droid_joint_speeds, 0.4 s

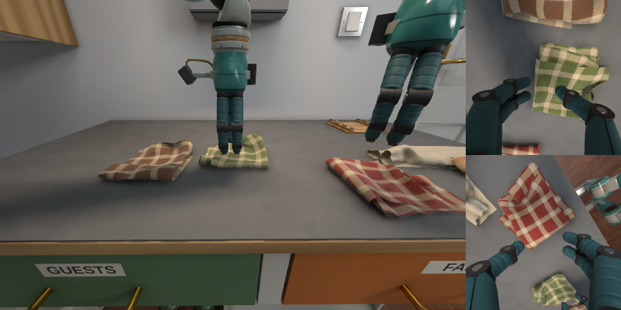R joints 117 81 -90 123 100 -78 -78, 428 -218 282, 1 0 -100, -81 58 -1, 56, tips 0 -37 145, 12 36 147, -12 36 147. L joints 113 39 -83 92 -87 82 76, 498 4 233, 1 0 -100, 100 -1 1, 35, tips 0 26 145, 12 -26 147, -12 -26 147. Torso joints 406. Base. Head 0 25. Camera 191 0 345, 91 0 -42, 0 -100 0

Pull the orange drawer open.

[0.00, 0.00, 0.00, 0.00, 0.00, 0.00, 0.00, 0.56, 0.000, 0.000, 0.000, 0.000, 0.000, 0.000, 0.000, 0.000, 0.000, -0.06, -0.04, -0.04, 0.03, -0.08, -0.06, 0.05, 0.81, 0.000, -0.016, -0.005, 0.000, 0.014, -0.004, 0.000, 0.013, -0.004, 0.000, 0.000, 0.000, 0.000, 0.00, 0.00]
